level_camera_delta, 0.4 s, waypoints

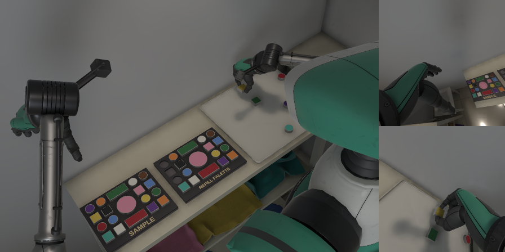R 107 1043 1036, 0 100 1, -56 -1 83, 11, tips 15 29 124, 15 66 125, 7 44 65, -10 41 58, -21 40 53. L -294 627 506, 0 100 0, 74 0 -67, 96, tips 15 12 123, 21 -106 124, 4 -106 125, -13 -107 122, -28 -104 102. Base. Camera 1096, -5 77 64, 100 7 0

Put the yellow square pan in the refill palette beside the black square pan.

R436499419500499500489t501509498i502492498m500500499r500501498l500501498 L500500500 B500500500
